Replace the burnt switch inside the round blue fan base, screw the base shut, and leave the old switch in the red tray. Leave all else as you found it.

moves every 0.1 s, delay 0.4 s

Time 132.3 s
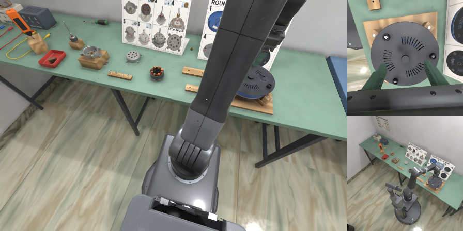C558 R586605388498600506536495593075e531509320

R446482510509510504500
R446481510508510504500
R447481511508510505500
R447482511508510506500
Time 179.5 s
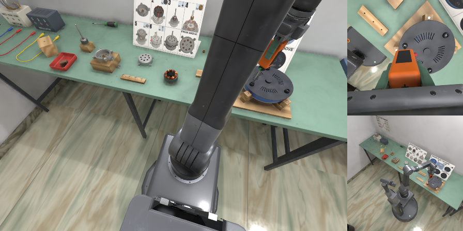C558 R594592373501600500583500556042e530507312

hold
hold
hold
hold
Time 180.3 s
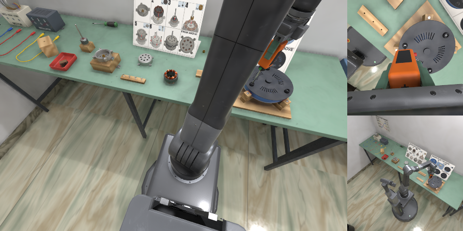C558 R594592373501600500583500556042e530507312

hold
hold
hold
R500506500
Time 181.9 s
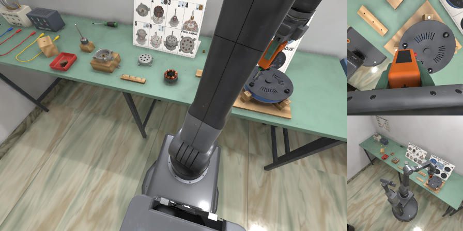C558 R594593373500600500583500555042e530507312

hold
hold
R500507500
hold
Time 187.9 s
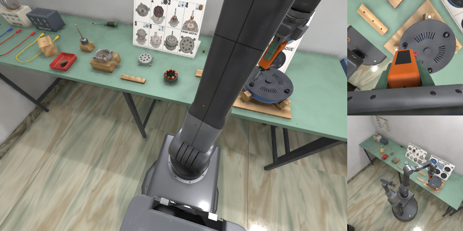C558 R594593373501600499583500556042e530507312

R488470503503500500500
R472478510506500500500
R456486517509500501500
R448489519510500501500
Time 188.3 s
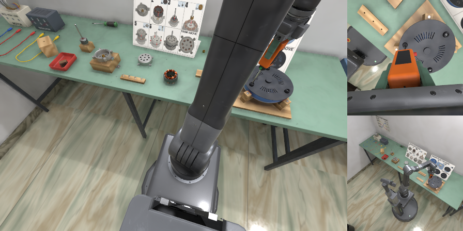C558 R594591373500600499583500555043e529507311

R447489519511500501500
R447490519511499501500
R446490520511499501500
R447490520511500501500
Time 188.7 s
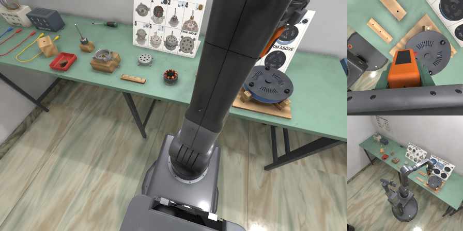C558 R583582377500600508583495555043e522505304

R447489520511500502500
R447489520511500502500
R447489520511500501500
R447489519511500501500
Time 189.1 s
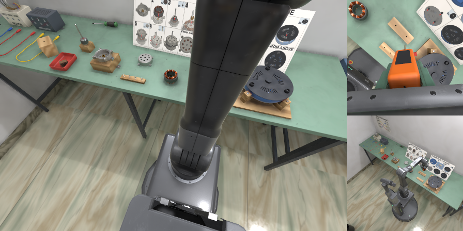C558 R560578387500597523583487554043e516504294

R447489519512499502500
R448489519511499502500
R451490519511500501500
R460492515509500501500
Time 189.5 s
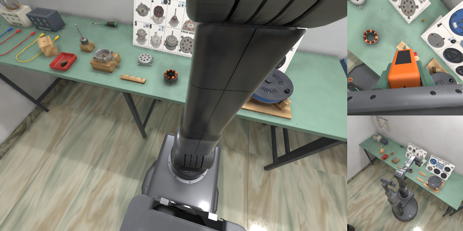C558 R538574396499593538584480551043e514504285

R471493510506499501500
R485495506504499501500
hold
hold
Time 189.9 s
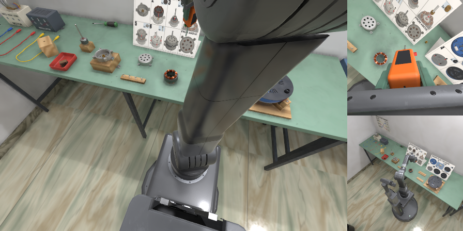C558 R516569404498585552584473547043e516504283

hold
hold
hold
R501499500
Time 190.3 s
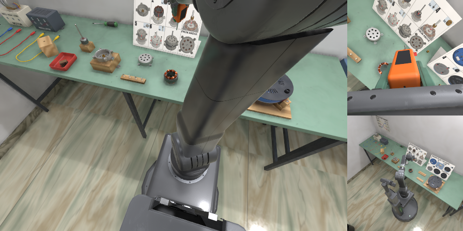C558 R508568408497582557584471547043e517504283

hold
R501499500
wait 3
B500503500
B500509500
B500516500
B500522500
B500528500
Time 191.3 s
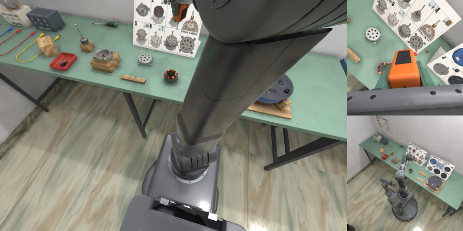C558 R508568408497582557584471547043e517504284

B500533500
B501539500
B501545500
B501550499
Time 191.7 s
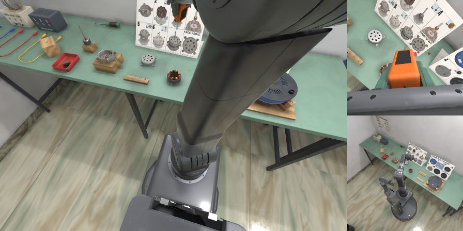C558 R508568408497582557584471547043e516504284

B500554499
B500558500
B500562500
B501565500
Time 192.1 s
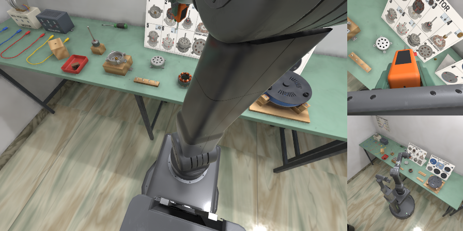C558 R508568408497582557584471547043e516504284

B501568500
B501570500
B501572499
B501573499
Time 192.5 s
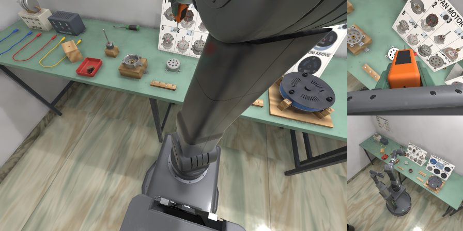C558 R508568408497582557584471547043e513504285

B500573500
B500573500
B501573500
B501572499
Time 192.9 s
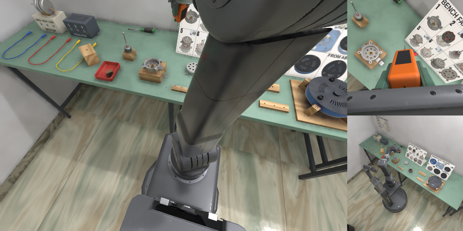C558 R508568408497582557584471547043e517504284

B500570499
B500568500
B501565500
B501562500
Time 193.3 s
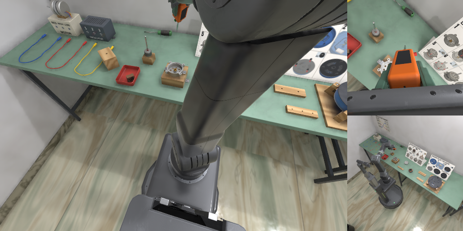C558 R508568408497582557584471547043e517504284

B501558500
B500554500
B500550499
B500545499
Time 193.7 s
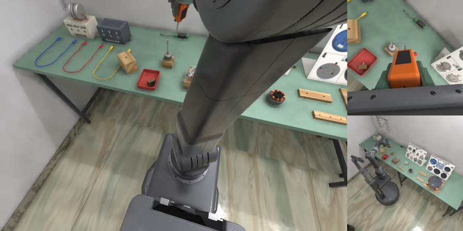C558 R509568408497582557584471547043e517504284

B501539500
B501533500
B500528500
B500522500
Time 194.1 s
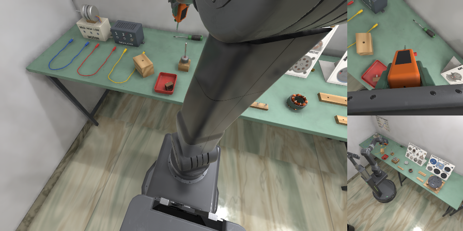C558 R509568408497582557584471547043e517504283

B500515500
B500509500
hold
hold
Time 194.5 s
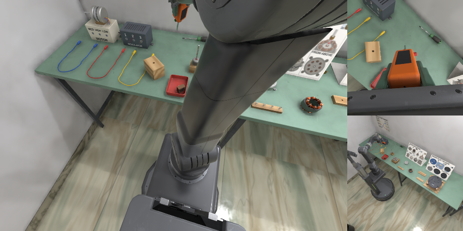C558 R509568408497582557584471547043e517504283

hold
hold
hold
R490499499495500500500
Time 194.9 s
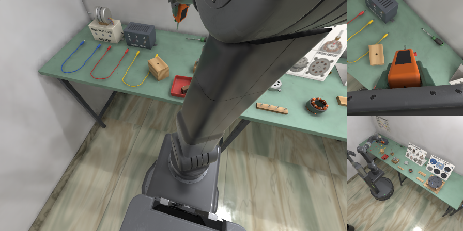C558 R509568408497582557584471547043e517504283

R479499499490500500500
R470501501485499500500
R466502502483499500500
R465505503482499500500
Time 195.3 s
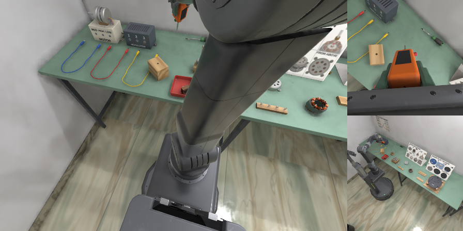C558 R508568408497582557584471547043e517504284

R466509504482500500500
R470517507483500500500
R476526510484500499500
R485533511486500498500
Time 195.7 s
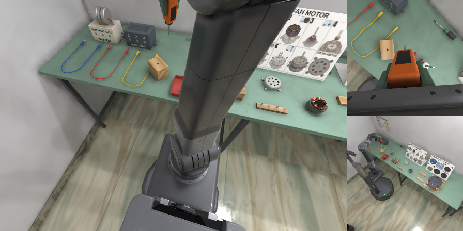C558 R497569408496592539583481552043e514504295

R491535512488500497500
R496529510491500497500
R498522507494500498500
R500511502
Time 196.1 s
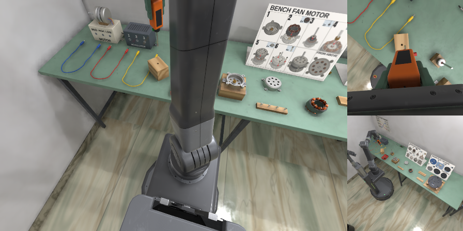C558 R484576412497599515583494555043e506507313

hold
hold
R501498499
hold
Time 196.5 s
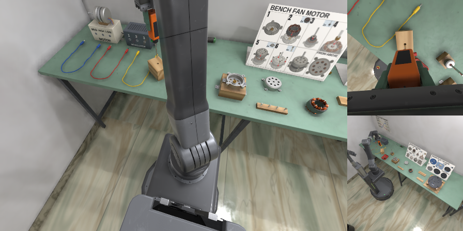C558 R481590416501600500583499556043e500511327

R501504499499502500500
R501509498498503500500
R501511498499503500500
R501509498
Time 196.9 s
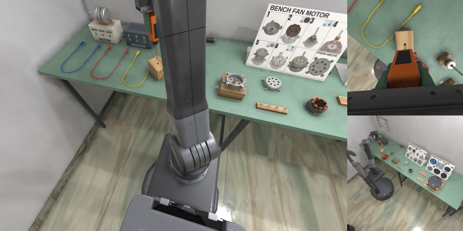C558 R481591416501600500583499556043e500512328

R501508498
R501508499
R501510499
R501512499
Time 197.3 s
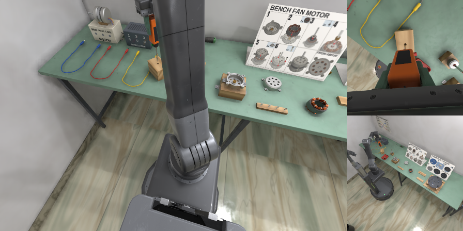C558 R481594416501600498585500553043e499512330

R501517499
R501521498
R501521498
R500517499
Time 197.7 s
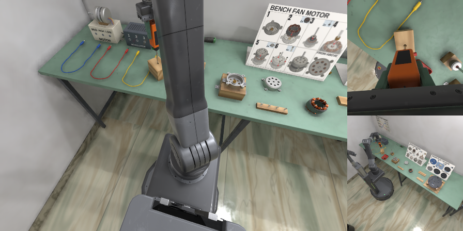C558 R481599416501600498585500553043e499513331

R500511499
R501507498
hold
R501499499
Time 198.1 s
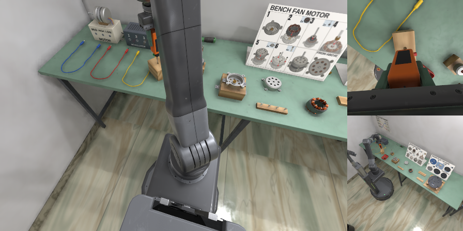C558 R481608416501600498585500553043e498514333

hold
hold
hold
hold
